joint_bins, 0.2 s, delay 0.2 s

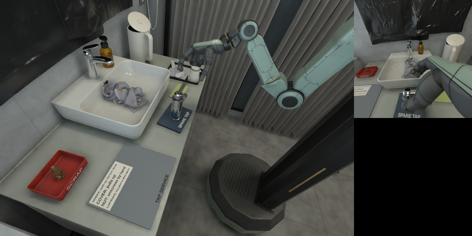R joints -6 4 130 22 -87 33, 554 181 272, 6 62 -78, 100 -9 0, 85, tips 19 4 149, 31 108 150, 8 108 150, -13 48 79. Torso joints 718. Base. Camera 319 791 684, 27 -62 -74, -86 -50 10

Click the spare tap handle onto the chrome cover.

128 128 128 128 128 128 188 128 128 128 128 128 128 128 128 128 128 128 128 128 128 128 128
